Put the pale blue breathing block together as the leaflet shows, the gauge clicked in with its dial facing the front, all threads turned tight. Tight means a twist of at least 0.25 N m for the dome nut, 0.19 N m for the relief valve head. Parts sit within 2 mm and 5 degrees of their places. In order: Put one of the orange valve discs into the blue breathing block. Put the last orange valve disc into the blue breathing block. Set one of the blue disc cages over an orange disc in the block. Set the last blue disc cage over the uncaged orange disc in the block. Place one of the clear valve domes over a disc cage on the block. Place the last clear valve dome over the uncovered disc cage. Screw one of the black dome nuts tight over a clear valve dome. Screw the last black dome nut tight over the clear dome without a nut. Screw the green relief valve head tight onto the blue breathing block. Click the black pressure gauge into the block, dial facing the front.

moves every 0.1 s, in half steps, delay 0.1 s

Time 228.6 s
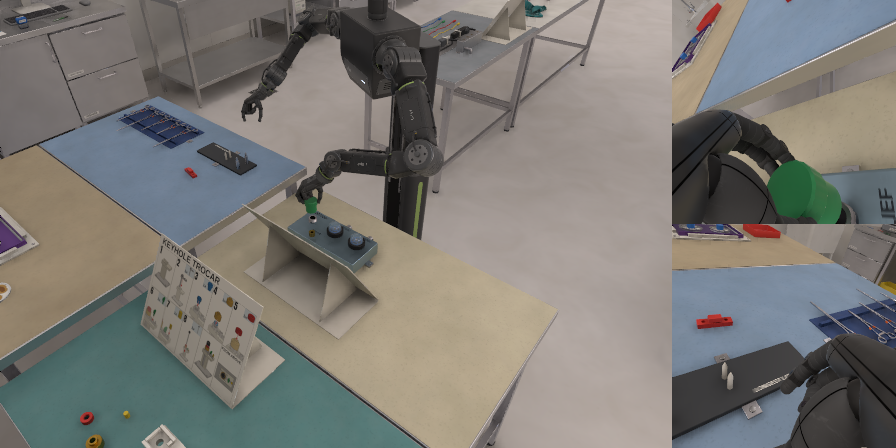C540 R415734692496588454400500508033t513508604i513570605m505537562r492534555l482533550e478662767 L479754580500600500599500489039t513486604i520434605m505435605r491465547l482465543e566689542

L508536497
L508534497500498500500
L506524499500484500500
L502514500500468500500
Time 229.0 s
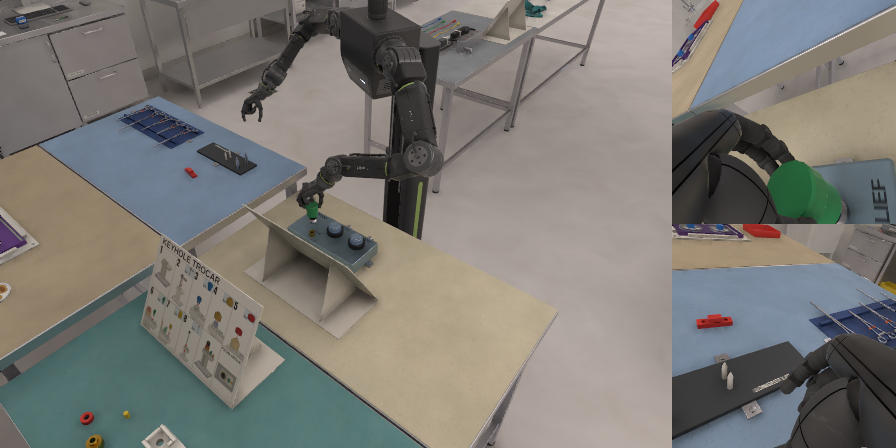C540 R415734692496588454400500508033t513508604i513570605m505537562r492534555l482533550e478662767 L480760579500600500599500490039t513486604i520434605m505435605r491465547l482465543e566691544

L502508500500458500500e511534531
L502504500500454500500e509536535
L502502500500452500500
L502502500500452500500
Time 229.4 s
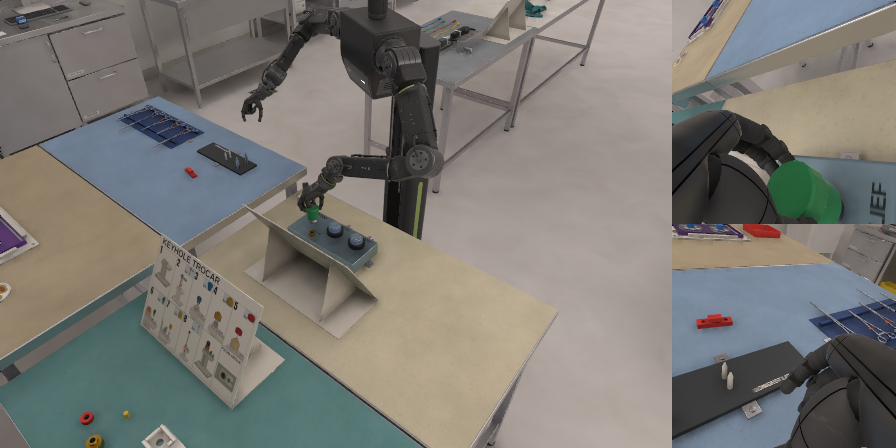C540 R415734692496588454400500508033t513508604i513570605m505537562r492534555l482533550e478662767 L480762579500600500599500512039t513486604i520434605m505435605r491465547l482465543e568696549

L502504500498452500500
L502504502498456500500t500478495r500499500
L502506502498468500500
L504506500
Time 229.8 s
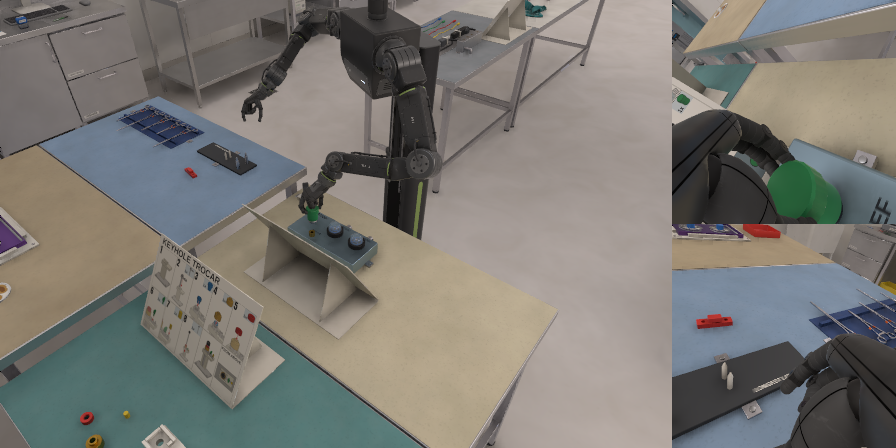C540 R415734692496588454400500508033t513508604i513570605m505537562r492534555l482533550e478662767 L480763579500600500591500540039t513486604i520434605m505435605r491465547l482465543e569703557

L502506500
hold
L504500500
hold
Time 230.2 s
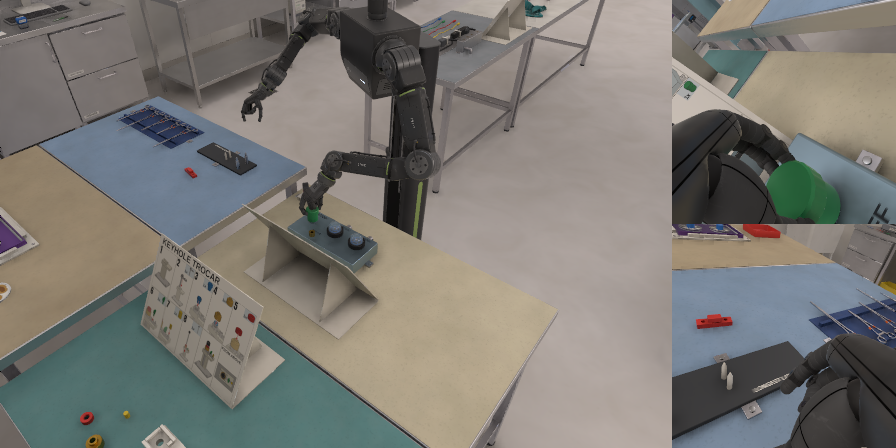C540 R415734692496588453400500508033t513508604i513570605m505537562r492534555l482533550e478662767 L480764579500600500588500547039t512486604i520434605m505434605r491464547l482465543e569705560

Lt502478495
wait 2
L504500500500508500500
L502500500500544500500
L502500500500584500500e487434421
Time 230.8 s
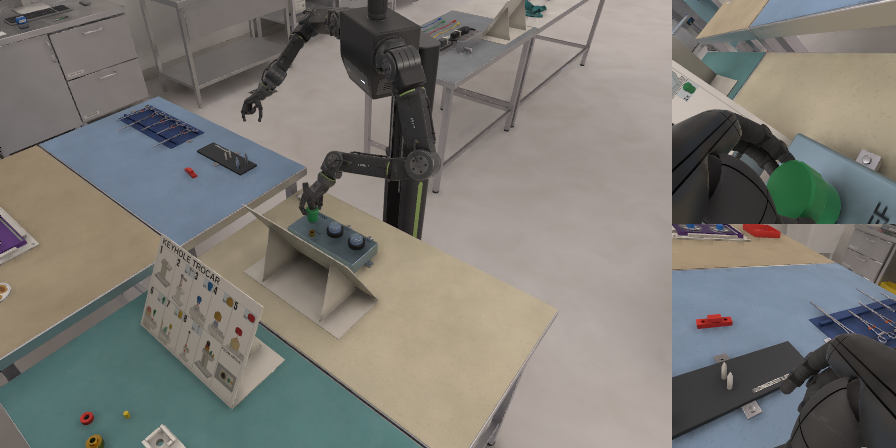C540 R415734692496588453400500508033t513508604i513570605m505537562r492534555l482533550e478662767 L480764579500600499590500544039t512486604i520434605m505434605r491464547l482465543e569705559

L502500502502612500500
L504500502502620500500t504478495
L504500500504616500500
L504500500504610500500
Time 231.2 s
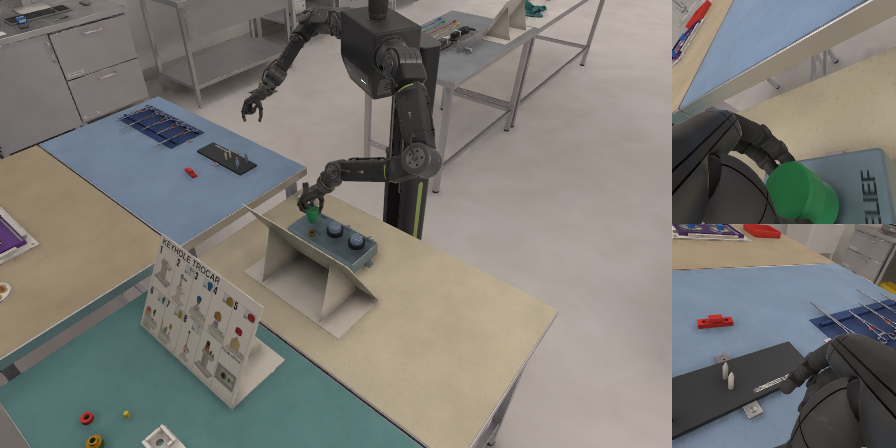C540 R415734692496589454400500508033t513508604i513570605m505537562r492534555l482533550e478663767 L480764579501600499598499478039t511486604i520434605m504434605r491464547l482465543e565692545

L502500500502604500500
L502500498500602500500
L502500498500604500500
L502500500502610500500
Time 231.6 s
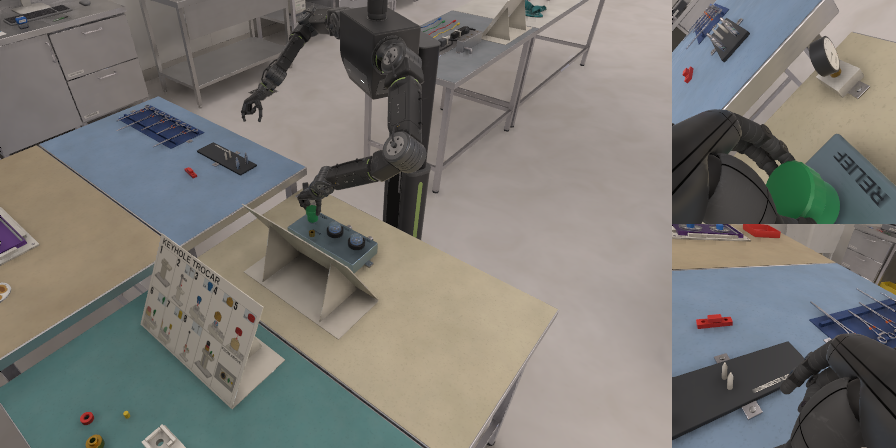C540 R415734692496588454400500508033t513508604i513570605m505537562r492534555l482533550e478662767 L480764579500600498564498423039t513486604i520434605m505435605r491464547l482465543e551679535

L502500502504618500500
L502500502504622500500
L502500504502624498500e409518532
L502500504500624498500e401506535
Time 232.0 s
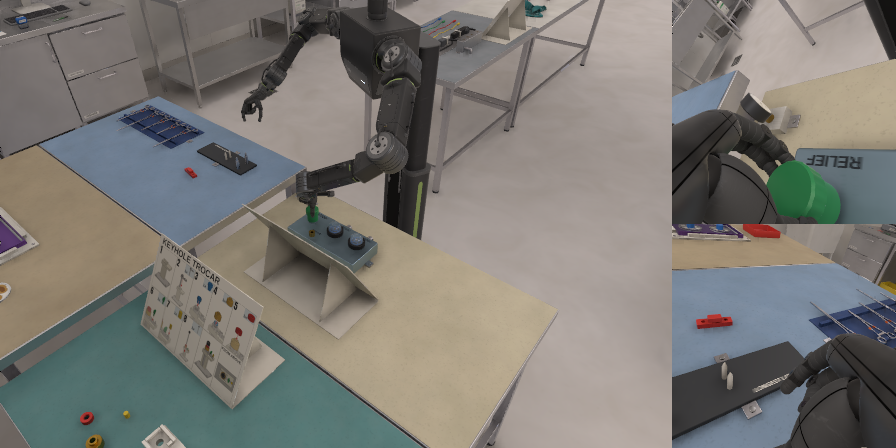C540 R415734692496588454400500508033t513508604i513570605m505537562r492534555l482533550e478662767 L480764579499600500497500400039t513486604i520434605m504435605r491464547l482465543e539681538

L503500506500624498500e389484534
L502500504500624498500e379462537
L504498502500608498500e389456536
L504498500500568498500t499476495i499509499m500507499
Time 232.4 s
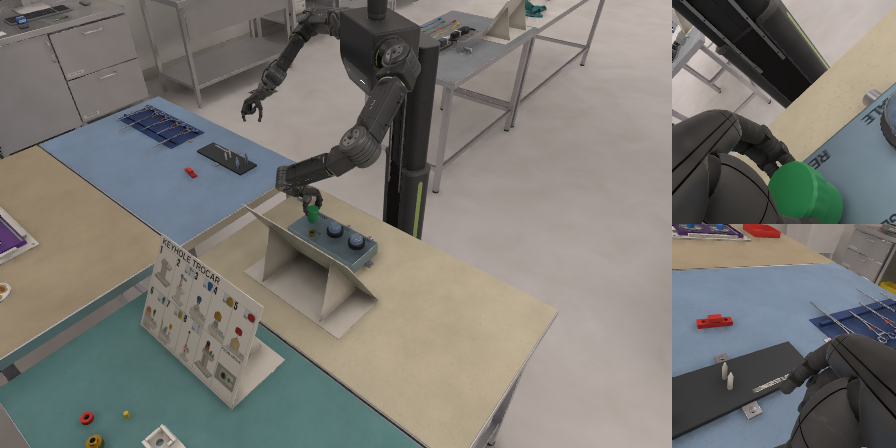C540 R415734692496588454400500508033t513508604i513570605m505537562r492534555l482533550e478662767 L480764580499600500429500430039t515488604i520436605m505437605r491464547l482465543e521679543

hold
Lt498475494m500508498
hold
Lt498476494
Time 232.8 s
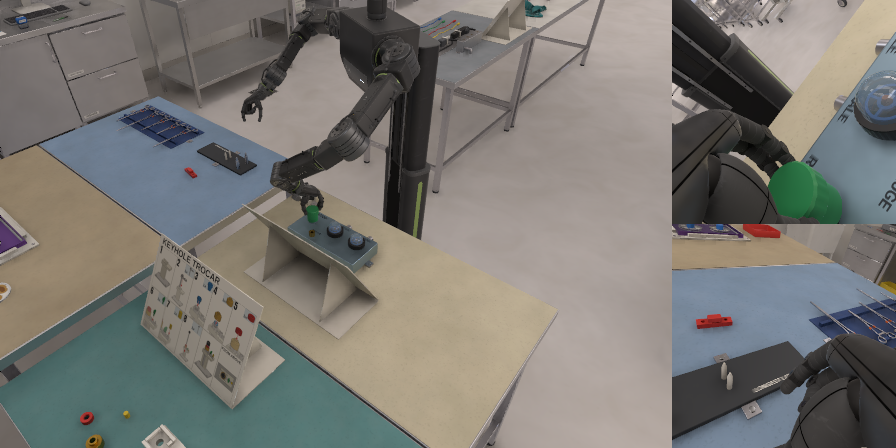C540 R415734692496588453400500508033t513508604i513570605m505537562r492534555l482533550e478662767 L480764579500600500416500446039t514487604i520435605m504436605r491464547l482465543e513675546

Lt499486498i499506499m501505499
Lt501498500i500501500m500501500e490494503
Lt501501500i500499500m500499500
Lt501501500i500498500m500498500e488488503
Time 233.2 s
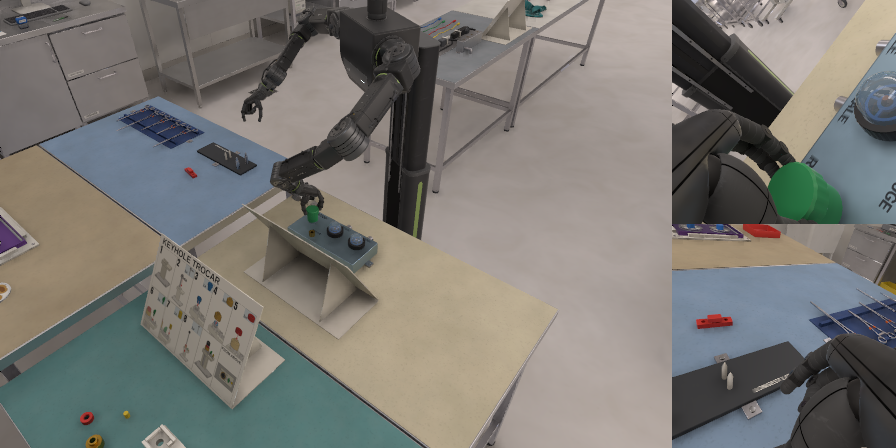C540 R415734692496588453400500508033t513508604i513570605m505537562r492534555l482533550e478662767 L480764579500600500416500446041t514489605i520435606m505436605r491464547l482465543e512675546

L504500500500482500500t500501500i500497500m500498500
L504500500500444500500t500501500i500497500m500497500
L504500500500408500500t500504500i500495500m500494500r500500501l500500501
L504500498500386502500t500503500r500503503l501502503
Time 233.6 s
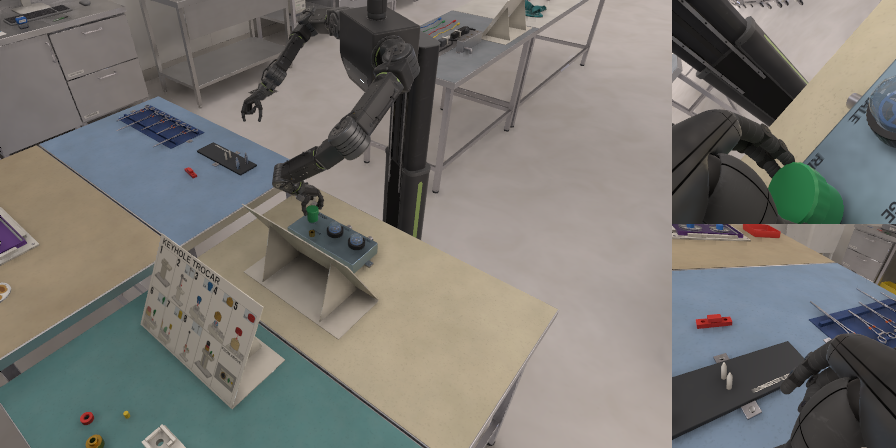C540 R415734692496588453400500508033t513508604i513570605m505537562r492534555l482533550e478662767 L480764580500600500428500430047t514492605i520432606m505433605r491464547l482465543e513674545

L504498498500380502500t499502500r500502505l500502504e584496456
L502498498500378502500t499500500r500501503l500501503
L500498498502378502500t499499500r500500502
L502498500502376502500r500500502l501500501e572480469
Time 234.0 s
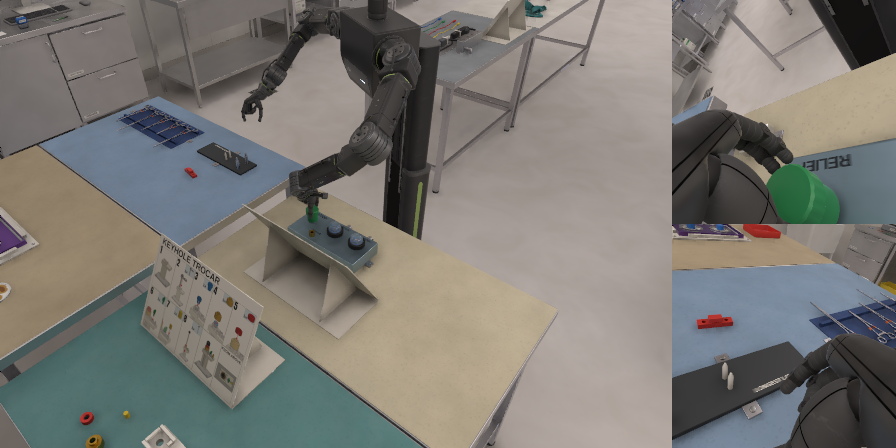C540 R415734692496588453400500508033t513508604i513570605m505537562r492534555l482533550e478662767 L480764579500600499494499400053t513494605i520428605m505428605r491466552l482467547e527673537

L502498500502388502500l501500501
L502496500502412502500r500500502l500500501
L502496500502436502500r500500502l500500501
L502498502502452502500l500500501e497480494
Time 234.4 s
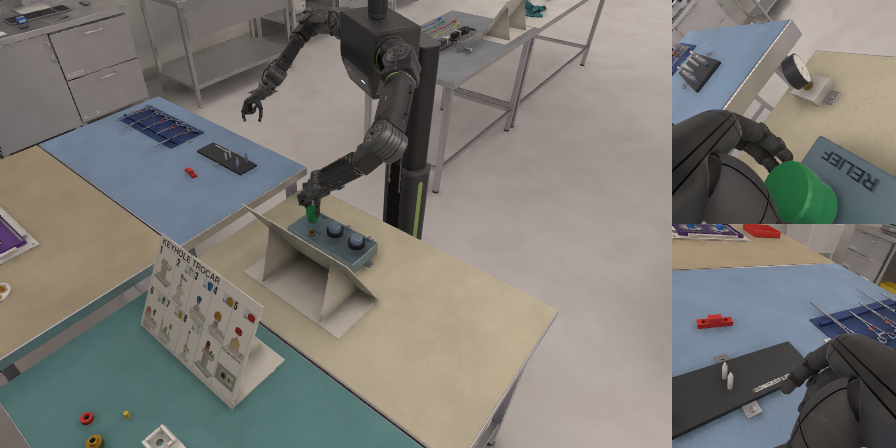C540 R415734692496588453400500508033t513508604i513570605m505537562r492534555l482533550e478662767 L481764579501600499555499417052t513493605i520428605m505428605r491466554l482467548e537669533

L503498506502458502500m501500500l500500501
L503498508502458502500
L503498506500444500500l501500501
L504498498498424500500
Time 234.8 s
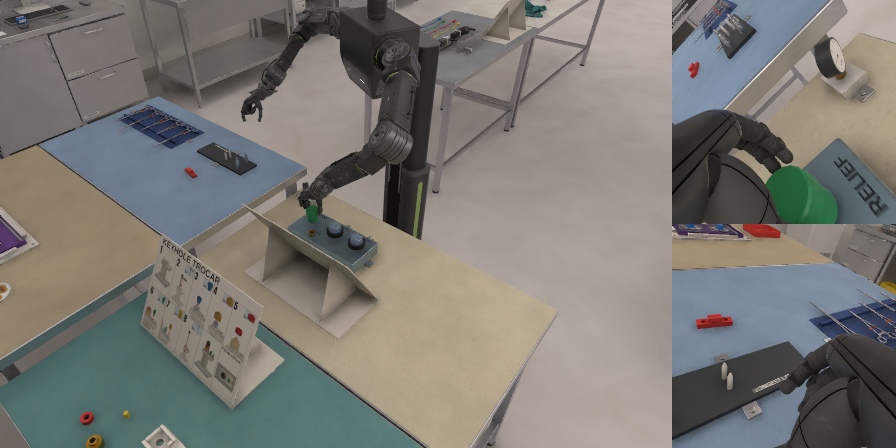C540 R415734692496588453400500508033t513508604i513570605m505537562r492534555l482533550e478662767 L480764580501600501576500435052t513493605i520428605m506428605r491466555l482467549e541669532

L503500494498406500500
L499498492498392502500
L497498492496382504500e557582557
L497498494496378504500e534584565
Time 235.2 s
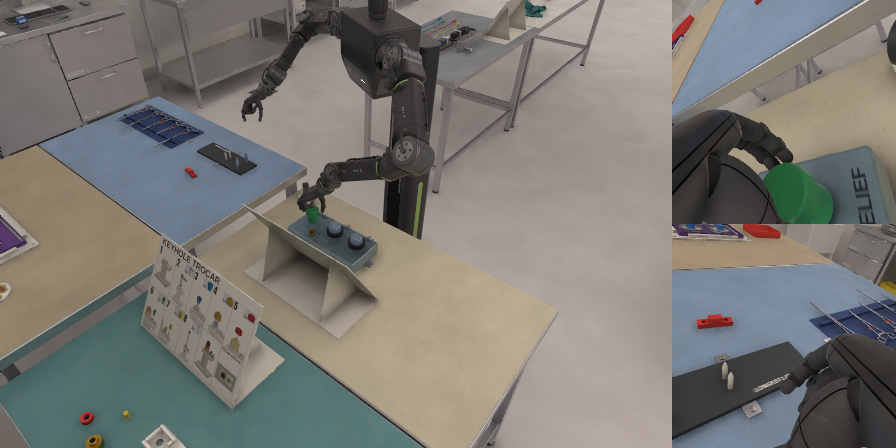C540 R415734692496588454400500508033t513508604i513570605m505537562r492534555l482533550e478662767 L481764580502600501599498486052t513493605i520428605m506428605r491466555l482467550e557684538

L500498498496378502500
L502500500498382502500
L502500502498392502500e494588593
L504500502498426500500e499568580
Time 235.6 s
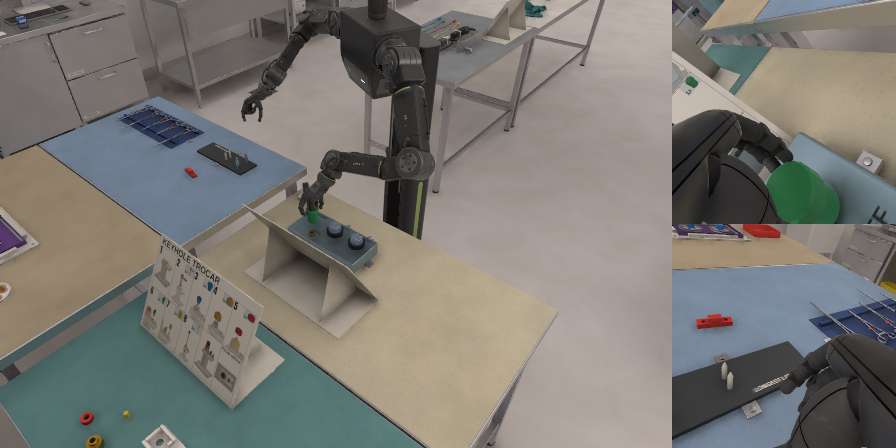C540 R415734692496588454400500508033t513508604i513570605m505537562r492534555l482533550e478662767 L480764579500600501582500557052t513493605i520428605m506428605r491466555l482467550e562699550

L506500501498462498500
hold
hold
hold
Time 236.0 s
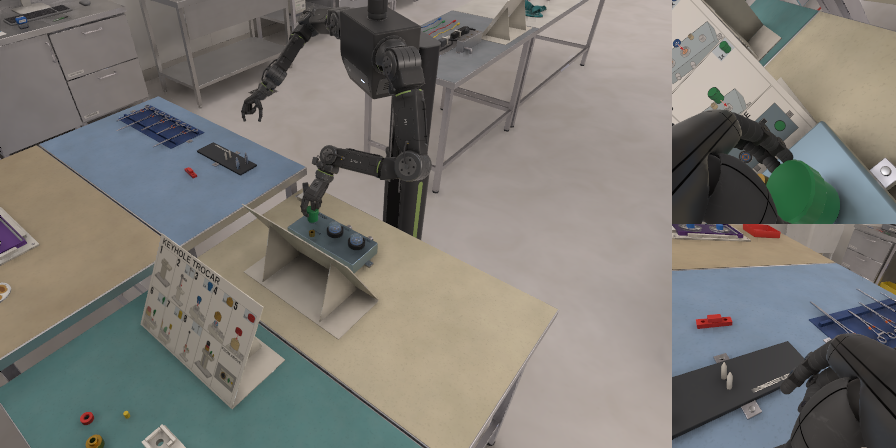C540 R415734692496588453400500508033t513508604i513570605m505537562r492534555l482533550e478662767 L480764579500600500566500575052t513493605i520428605m506428605r491466555l482467550e562707560

hold
hold
Lt500495500i500504500m500505500
hold
L502500500500502500500t500495500i500505500m500505500
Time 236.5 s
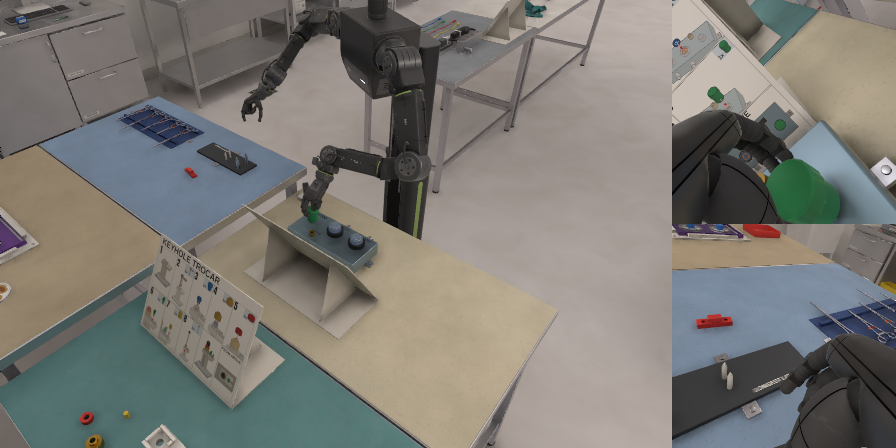C540 R415734692496588453400500508033t513508604i513570605m505537562r492534555l482533550e478662767 L480764580500600500566500575048t513491605i520430606m506431605r491466555l482467550e562707560

Lt500496500i500502500m499500500
Lt500496500i500499500m500499500
L502500502500502500500t500496500i500499500
L502500500500510500500t500498500i500502500m500503500
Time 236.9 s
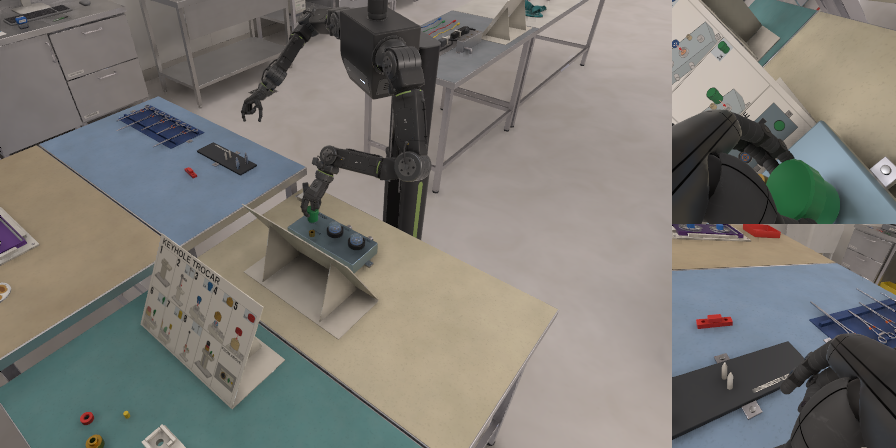C540 R415734692496588453400500508033t513508604i513570605m505537562r492534555l482533550e478662767 L480764579500600500567500575043t513487605i520431606m505431605r491466555l482467550e562707560

L502500500500524500500t501490498i500507499m500508498r500500499l500500499
L502498498500560500500t501482496i499511498m500512497r500500497l500500498
L502498500500596500500t501480495i499511498m500512497
L504498500502622500500t501479495i499511499m500512498l501500498
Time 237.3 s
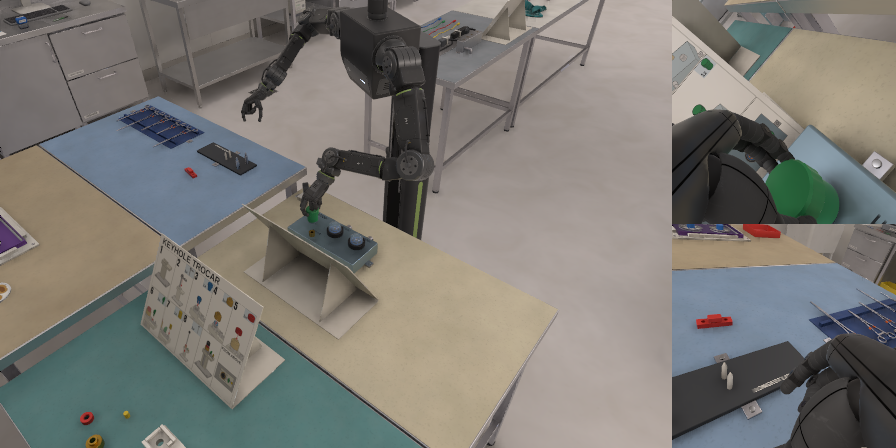C540 R415734692496588453400500508033t513508604i513570605m505537562r492534555l482533550e478662767 L480764579501600499582500557039t513485604i520434605m505433605r491466553l482467548e563704556

L504498500502632500500t501478495r500500498l501500498e486402409
L504498502504634500500m500512497r500500498
L504498502504630500500r500500498l500500498
L502498500504610502500
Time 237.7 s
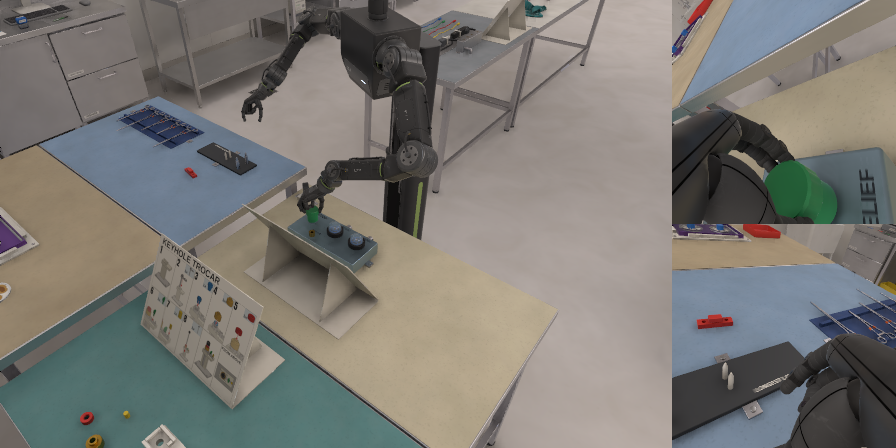C540 R415734692496588454400500508033t513508604i513570605m505537562r492534555l482533550e478663767 L481764580501600499598498479039t510485604i520434605m505433605r492466551l483467546e561688541

L502498500502588502500t506478495r500500498l500500498
L502498498500574502500
L502498496500572500500
L500498498500582498500r500499499l500499499
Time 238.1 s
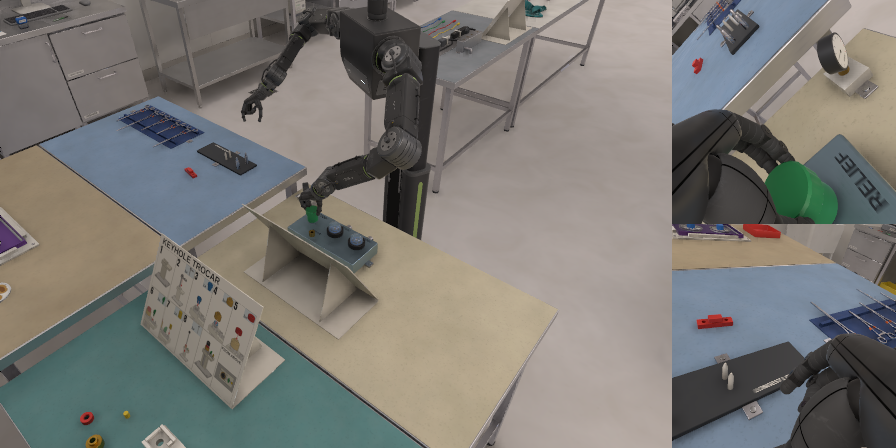C540 R415734692496588454400500508033t513508604i513570605m505537562r492534555l482533550e478662767 L481764579500600499571500430039t512485604i520434605m505433605r492467549l482467544e547674533

L502498502500594498500
L502498504502608500500t500479495i499512498r500499499
L502498504504622500500
L502498504502630498500e413522536
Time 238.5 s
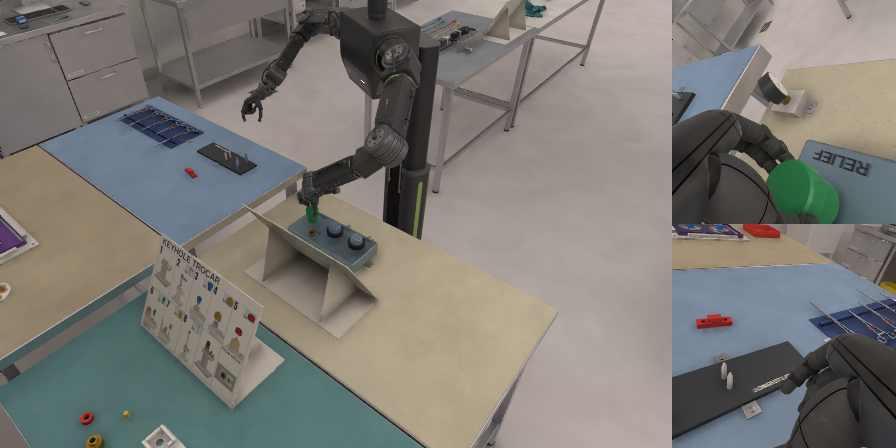C540 R415734692496588454400500508033t513508604i513570605m505537562r492534555l482533550e478662767 L480764579499600499519499402039t514485605i520434605m505433605r492466548l482466544e538674534

L502498504502634498500e400510543
L502498504500634498500
L503498506500634498500t500478495i499510499m500511498r500499499l500499499e390486552
L504498504498604498500e409478542
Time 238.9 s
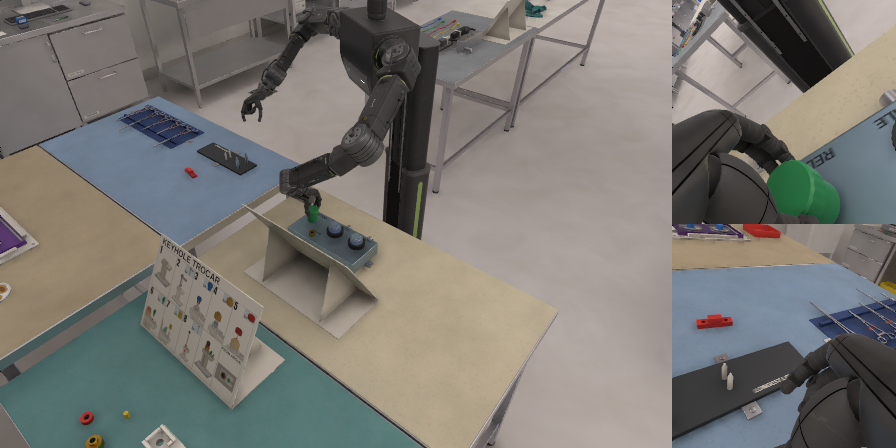C540 R415734692496588454400500508033t513508604i513570605m505537562r492534555l482533550e478662767 L480764579499600500441500419039t514486605i520434605m505434605r492465548l482466543e522676541

L504498502498560498500
L504498502t498477494m500509497r500499499
hold
hold
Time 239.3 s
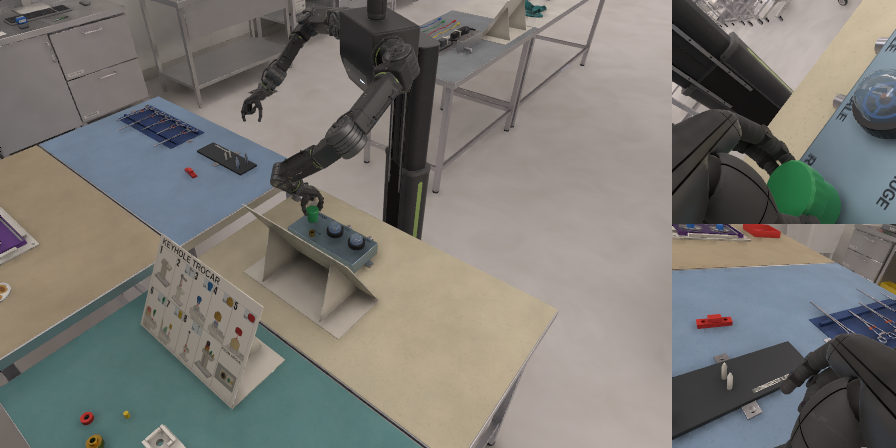C540 R415734692496588453400500508033t513508604i513570605m505537562r492534555l482533550e478662767 L480764579500600500416500445039t514486605i520435606m505434605r492464547l482465543e511673546

hold
Lt501466488i499515496m500516495r499500501
Lt501463486i498518496m500518495e506512501
Lt501462486i498519496m500519495e514520501
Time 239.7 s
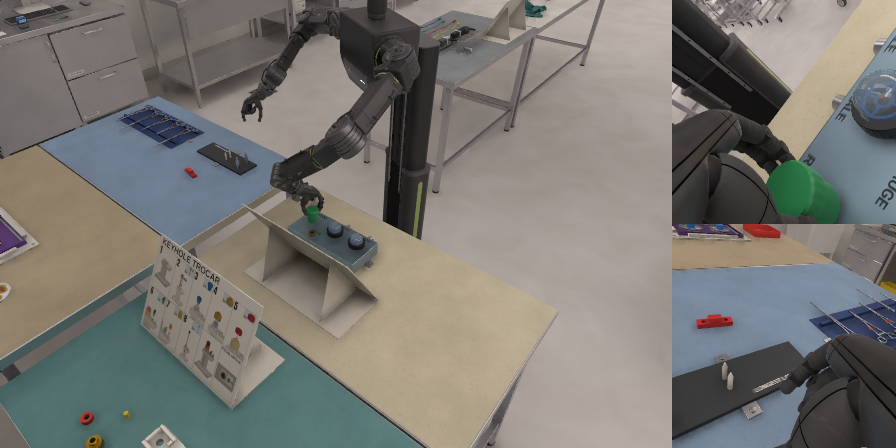C540 R415734692496588454400500508033t513508604i513570605m505537562r492534555l482533550e478662767 L480764579500600500416500446038t514485605i520435605m505434605r491464547l482465542e511674547

Lt500481496i499509499m500509498r500500499
Lt500501500i500499500m499500500
Lt500501500m500498500
L504498504500498500500t500501500i500498500m500498500
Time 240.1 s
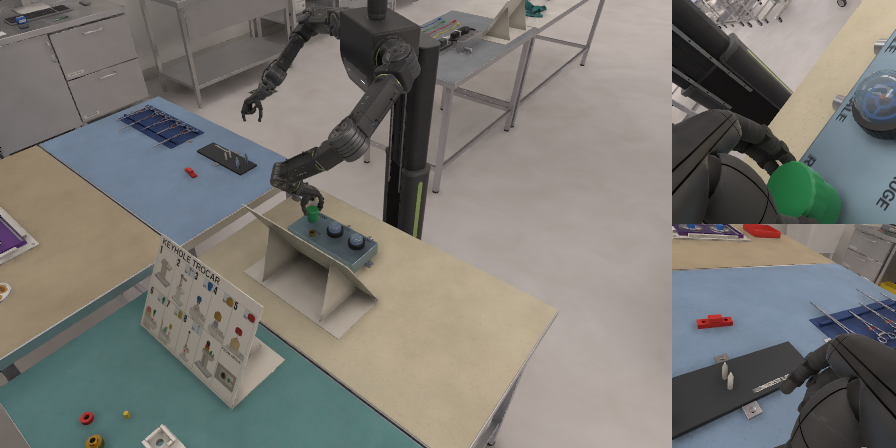C540 R415734692496588454400500508033t513508604i513570605m505537562r492534555l482533550e478662767 L480764579500600500416500446041t514488605i520434606m505434606r491464547l482465542e513676546

L504500504500472500500t500501500i500497500m500497500
L504500502500432500500t500501500i500496500m500496500
L504500500500400500500t499505500i500495500m500495500r500500503l500500502
L506500497500384500500t499504499m500498500r500501503l500501502
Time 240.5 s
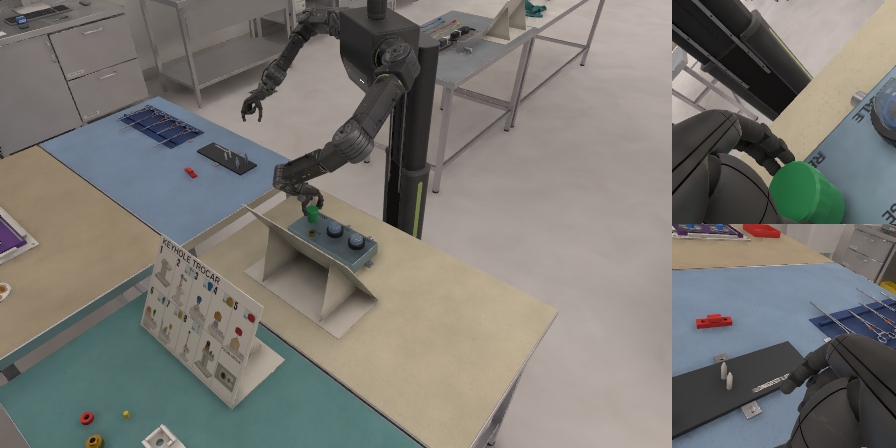C540 R415734692496588453400500508033t513508604i513570605m505537562r492534555l482533550e478662767 L480764580500600500432500427048t513491605i520431606m505430606r491464547l482465542e516676545

L506500497500378500500r500502506l501502505
L504498498500378502500t499500500r500501504l500501503e587488462
L502498498500378502500t500499500r500500503l501502503
L502498498500378502500i499500500r500500502l501501502
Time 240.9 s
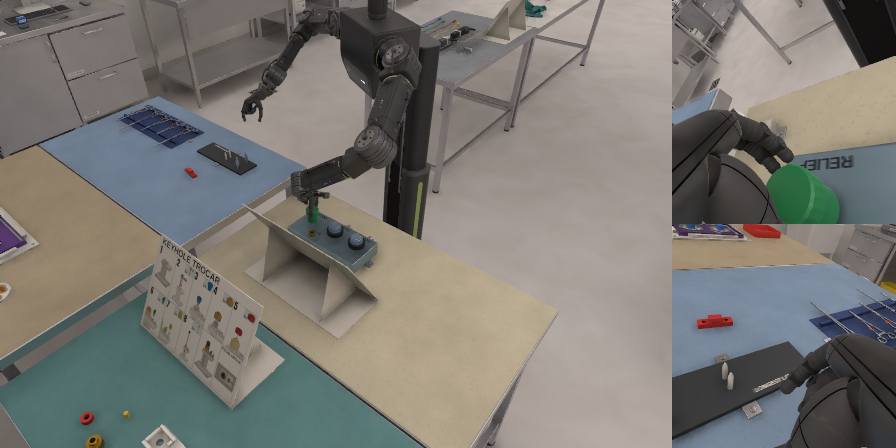C540 R415734692496588453400500508033t513508604i513570605m505537562r492534555l482533550e478662767 L480764579501600499500499400053t512494604i520428606m505428606r491466552l482467547e531676537

L502500500502388502500e552474477
L502498502502406504500r500500502l500500501
L502496504502422504500l500500501e533492491
L503496508504428504500r500500501
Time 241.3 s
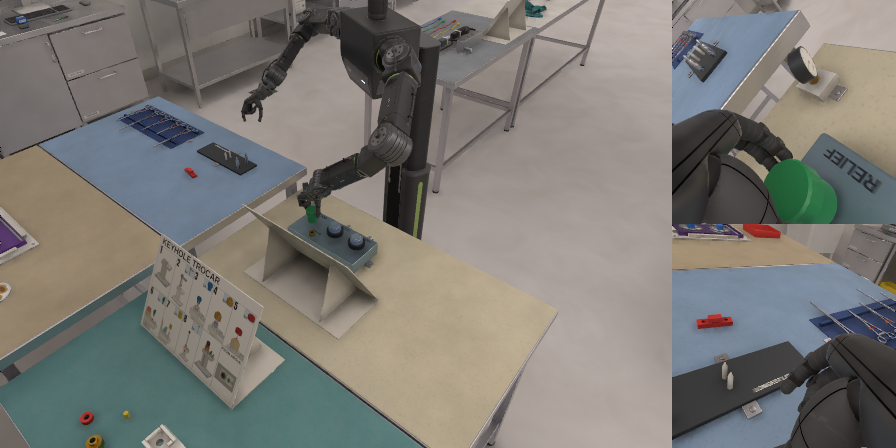C540 R415734692496588453400500508033t513508604i513570605m505537562r492534555l482533550e478662767 L480765579501600498561498421052t513493604i519428605m505428606r492466555l482468549e540672533

L503496508502422502500
L502498502500412502500l500499501
L502498496498398502500e595588552
L501498492498386502500
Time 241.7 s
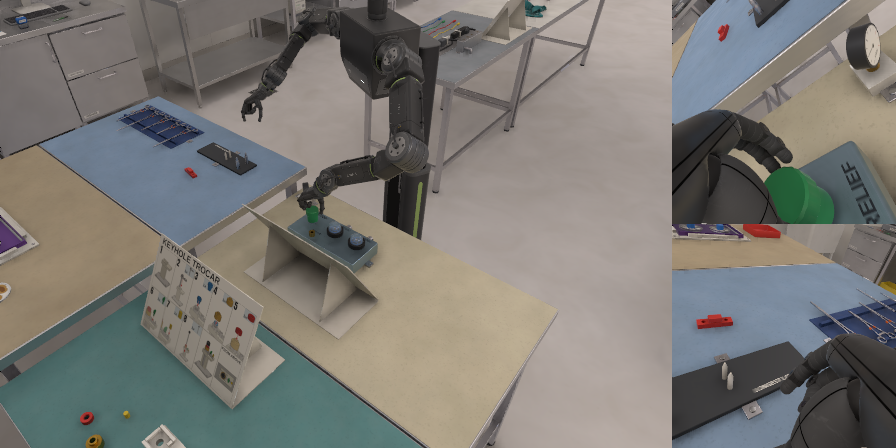C540 R415734692496588453400500508033t513508604i513570605m505537562r492534555l482533550e478662767 L481764580502600501591499460052t513493604i519428605m505428606r492466555l482467550e553679535

L501498494496378502500
L499498494496376502500
L502500498496376502500
L502500498496376502500e495590599
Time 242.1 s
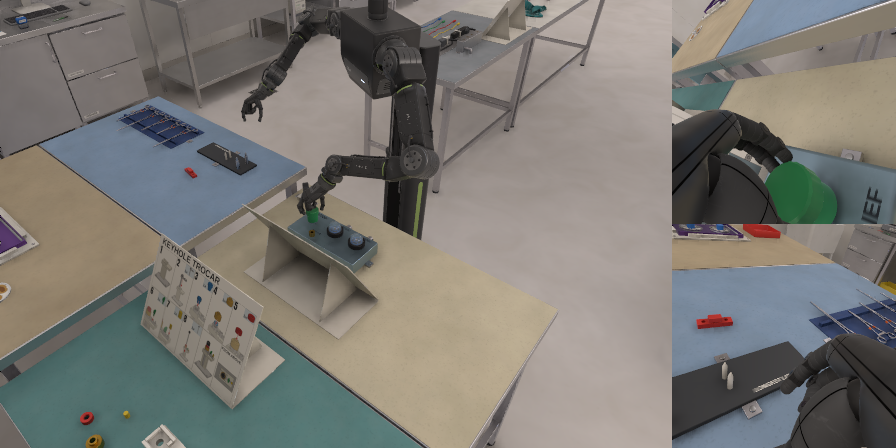C540 R415734692496588454400500508033t513508604i513570605m505537562r492534555l482533550e478662767 L480764580501600501595499531052t513493604i519428605m505428606r492466555l482467550e564695547

L504500500496402500500
L504500502498444500500
hold
L506500499
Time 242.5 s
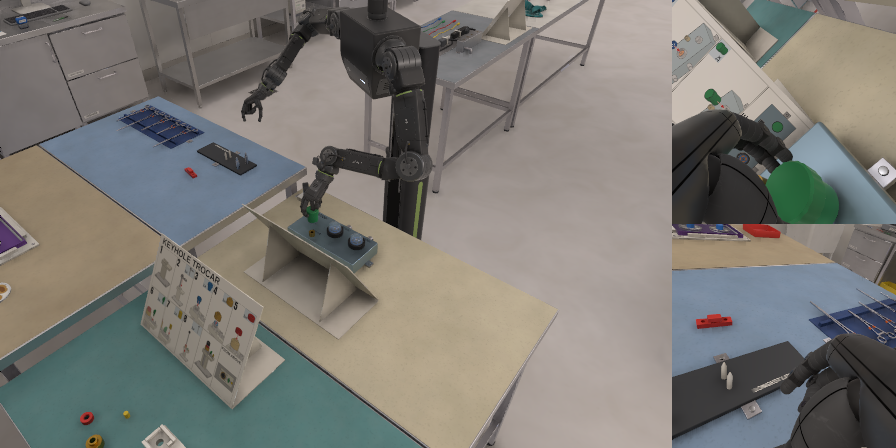C540 R415734692496588453400500508033t513508604i513570605m505537562r492534555l482533550e478663767 L480764580500600501566500575052t513493604i519428605m505428606r492466555l482467550e563708561

hold
Lt500499500m500501500
L502500500t500494500i500504500m500505500
hold
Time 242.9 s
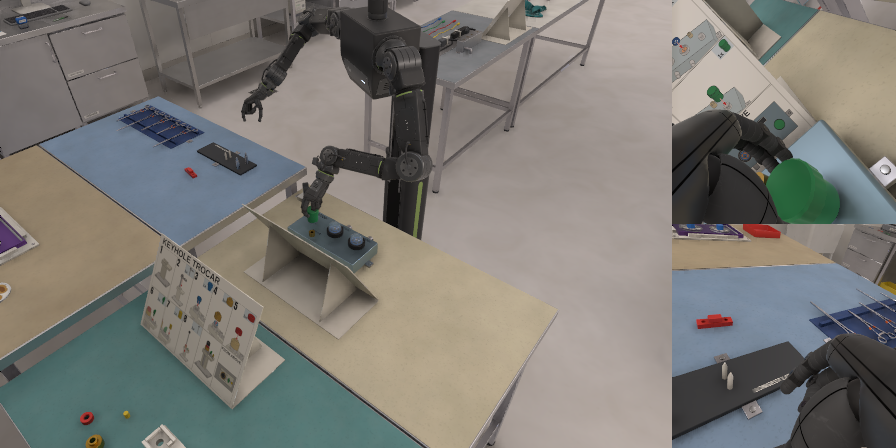C540 R415734692496588454400500508033t513508604i513570605m505537562r492534555l482533550e478662767 L481764580500600500566500575051t513493604i519428606m505429606r492466555l482467550e563708562

L502500500500502500500t500495500i500504500m500505500
Lt500496500i500504500m500500499
L502498500500502500500t500496500i501500500
Lt499500500m500502500
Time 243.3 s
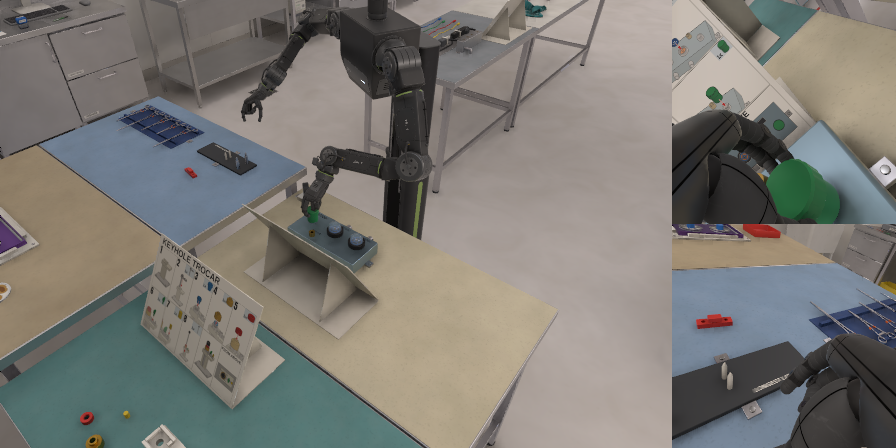C540 R415734692496588453400500508033t513508604i513570605m505537562r492534555l482533550e478662767 L480764579500600500566500575043t513487604i520431606m505431605r492466555l482467550e563708562

L502498500500506500500t500492499i500505499m500507499r500500499l500500499
L502500500500514500500t501484497i499510499m500511498r500500497l500500498
L502500500500544500500t502479495i499512498m500512497l501500498
L502500500500584500500l501500498
L502500500500616500500t502479495i499512498m500512497r500500498l501499498e508416407
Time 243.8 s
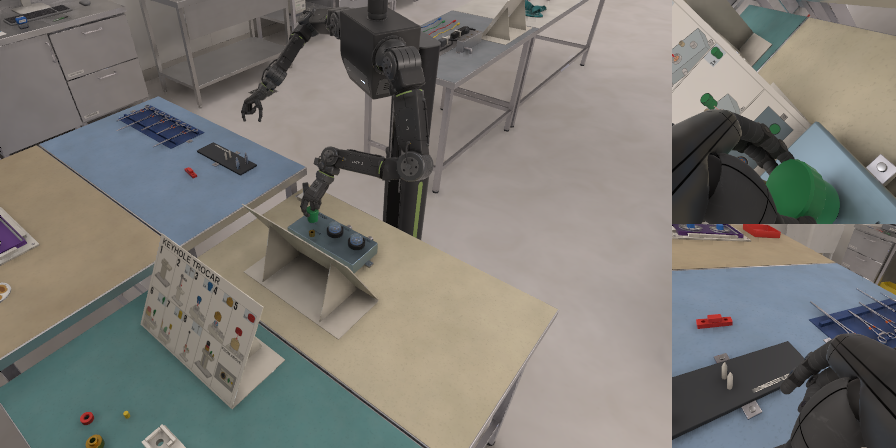C540 R415734692496588453400500508033t513508604i513570605m505537562r492534555l482533550e478662767 L480764579500600500574500567039t513485604i520433605m505433605r492466553l482467549e564706559

L504500500500630500500r500500498
L504500502502632500500i499511499r500500498l500500498
L504500504504634500500r500500498l500500498
L504498502504620500500
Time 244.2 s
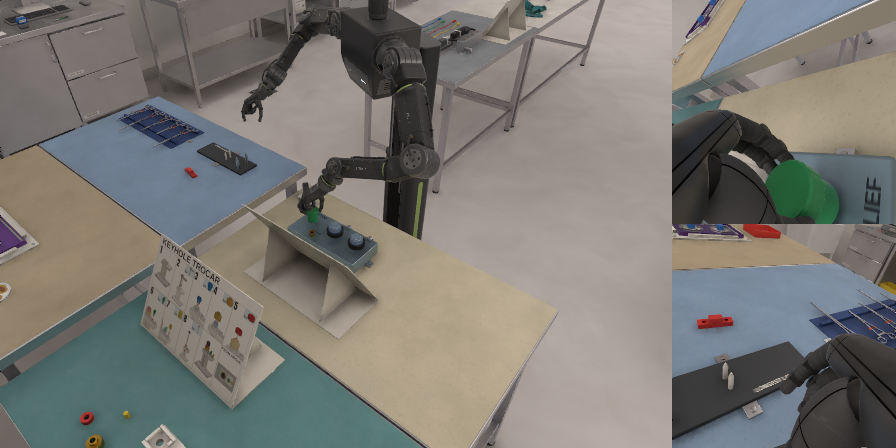C540 R415734692496588454400500508033t513508604i513570605m505537562r492534555l482533550e478663767 L480764579501600499600499498039t512485604i520433605m504434605r492466551l482466546e563691543

L502498500504600502500t505478495r500499498l500500498
L502498500502584502500e403424467
L502498498500578500500
L502500498498584498500t506478495m501511498r500499498l500499499
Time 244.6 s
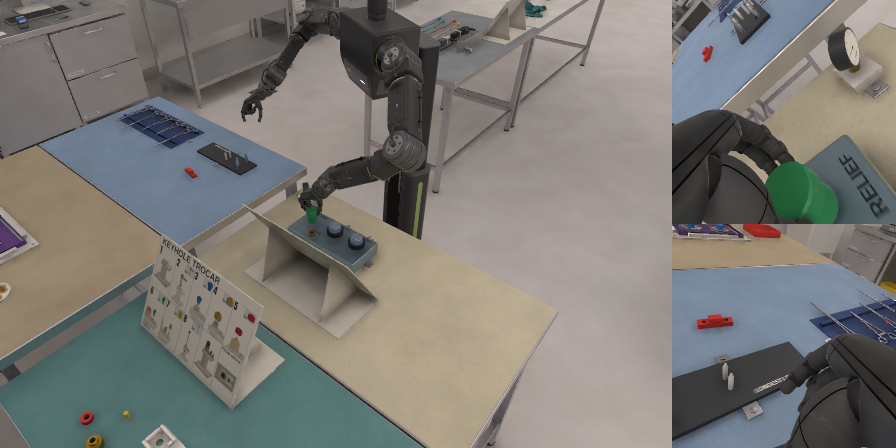C540 R415734692496589454400500508033t513508604i513570605m505537562r492534555l482533550e478662767 L480764579500600500576500435039t511486604i519434605m504434605r492465549l482466544e548676534

L502498500500594498500t504481496i499509499m501509498
L502498504502608500500t502478495i499511498m501511497
L502500504504620500500e430526528
L502500504502628500500m500511498
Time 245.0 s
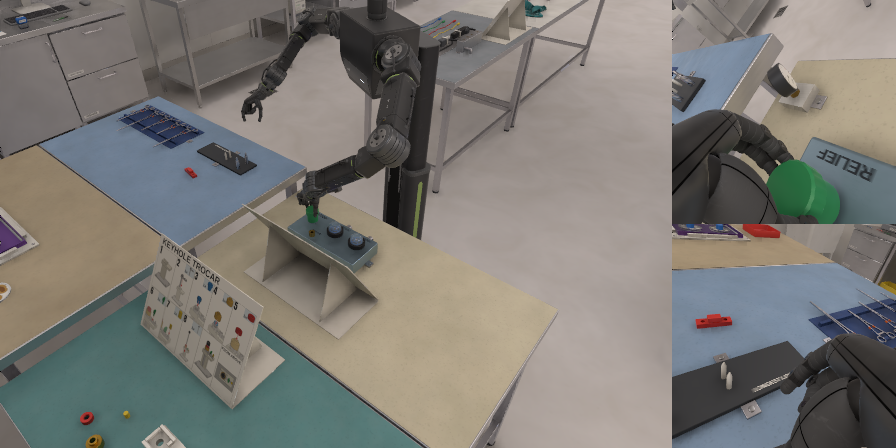C540 R415734692496588453400500508033t513508604i513570605m505537562r492534555l482533550e478662767 L480764579500600499530499405039t514486604i519434605m505434605r492464547l482465543e538674534

L502498504500632498500e401512541
L502498504500634498500
L502498504500634498500e388486552
L504498502500610498500e402472545
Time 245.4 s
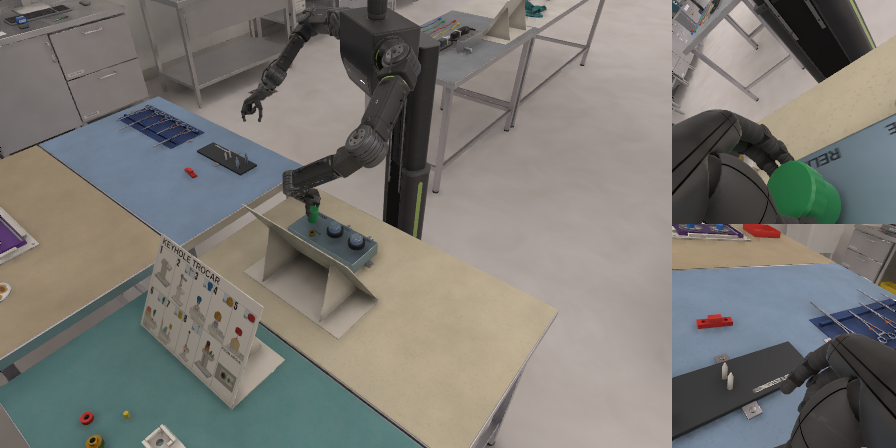C540 R415734692496588454400500508033t513508604i513570605m505537562r492534555l482533550e478662767 L480764579499600500452500412039t514486605i519434605m504435605r492464547l482465543e523677541

L504498500498566498500
hold
Lt499477495m501508498
hold
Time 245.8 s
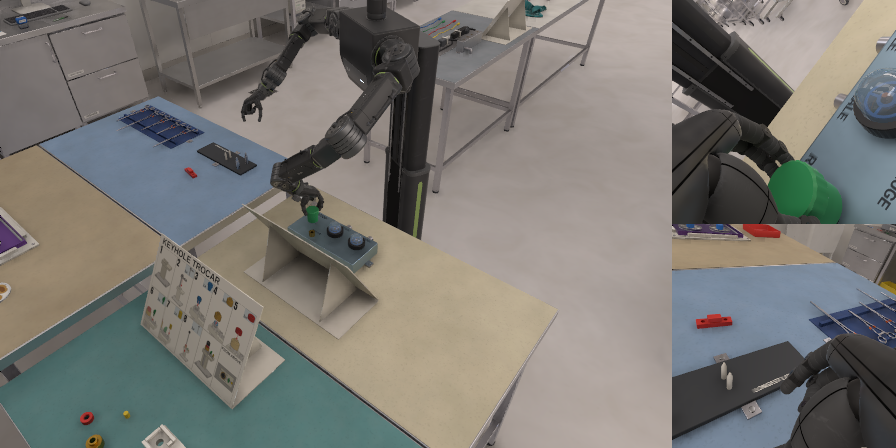C540 R415734692496588453400500508033t513508604i513570605m505537562r492534555l482533550e478662767 L480764579500600500416500446039t515487605i519435605m504436605r492464547l482465543e511673547

hold
Lt501466489i499514498m500514496
Lt502462485i499517496m500517494e508512501
Lt503460484i499519496m500519494e514522501
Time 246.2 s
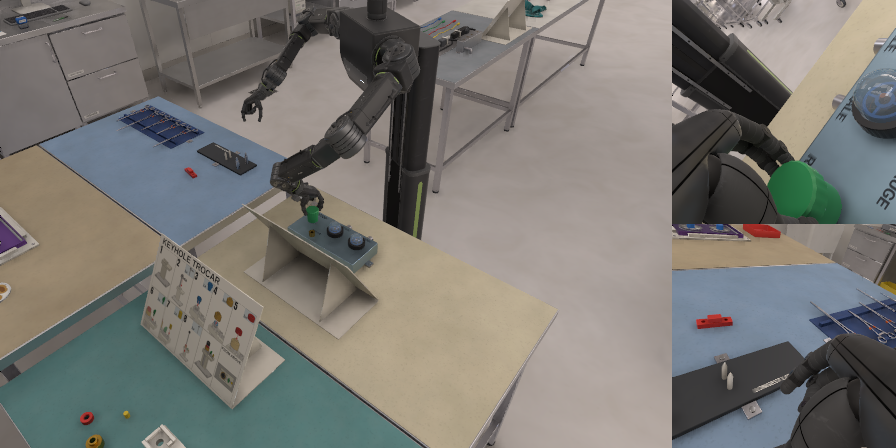C540 R415734692496588454400500508033t513508604i513570605m505537562r492534555l482533550e478662767 L480764579500600500416500446039t514486605i520435605m505435605r492464547l482465543e510673547

Lt501479495i499510498m500510497
Lt500501500i499500500m499500500
Lt500501500i499499500m500499500
L504500502500498500500t500501500i500498500m500498500
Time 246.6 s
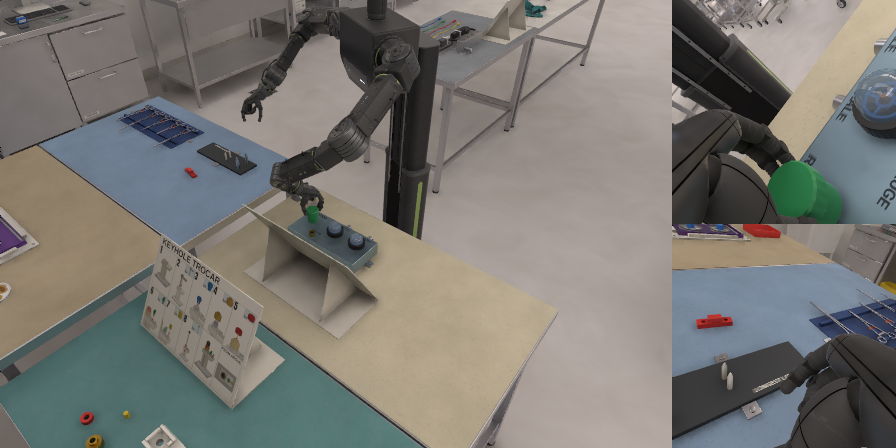C540 R415734692496588453400500508033t513508604i513570605m505537562r492534555l482533550e478662767 L480764579500600500416500446040t514488605i520435605m505435605r492464547l482465543e512676547

L504500502500476500500t500501500i500497500m500497500
L504500502500436500500t500501500i500497500m500497500
L504500500500402500500t500504500i500495500m500495500r500500502l500500502
L504498498500384502500t500504500i500497500r500501503l500501503
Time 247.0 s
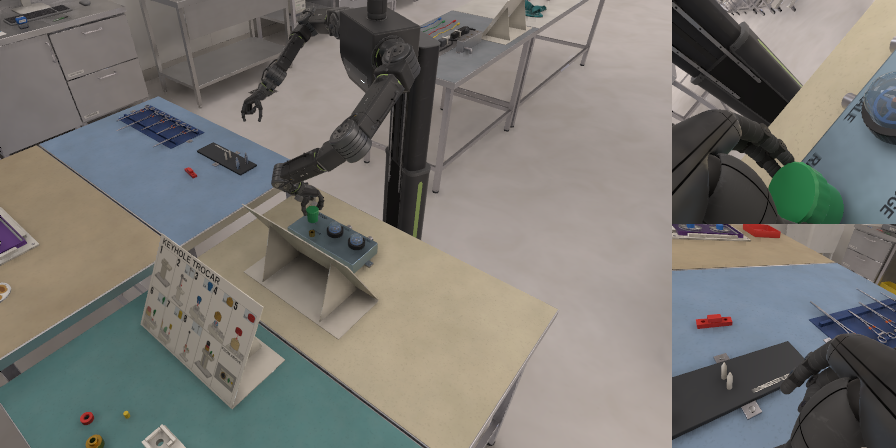C540 R415734692496588453400500508033t513508604i513570605m505537562r492534555l482533550e478662767 L480764580500600500425500434047t513491605i520432605m505432606r492464547l482465543e515676545

L504498498500378502500t500503500r500502506l500501505
L504498498500376502500t499500500e587486460
L502498498500378502500t500499500r500500503
L500498498500378502500r500500502l500500501
